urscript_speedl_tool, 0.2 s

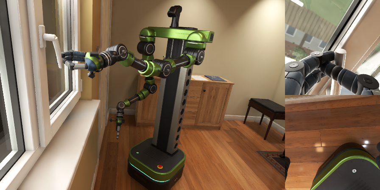R -134 846 1396, -5 100 -7, -11 6 99, 126, tips 0 -75 146, 12 74 147, -12 74 147. L -288 124 669, -93 0 -37, 33 43 -84, 0, tips 0 -10 135, 12 -4 146, -12 -5 146. Camera 1360, 3 32 95, 100 -10 0

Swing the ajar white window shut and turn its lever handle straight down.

speedl(in_tool([0.001, -0.001, 0.002, 0.00, 0.00, 0.00]), a=5) # right
rq_move(0) # right
set_thumb([0.000, 0.000, 0.000]) # right
set_index([0.000, 0.000, 0.000]) # right
set_middle([0.000, 0.000, 0.000]) # right
speedl(in_tool([-0.004, 0.063, 0.007, -0.12, 0.04, 0.70]), a=5) # left
rq_move(255) # left
set_thumb([0.000, -0.006, 0.002]) # left
set_index([0.000, 0.000, 0.000]) # left
set_middle([0.000, 0.000, 0.000]) # left
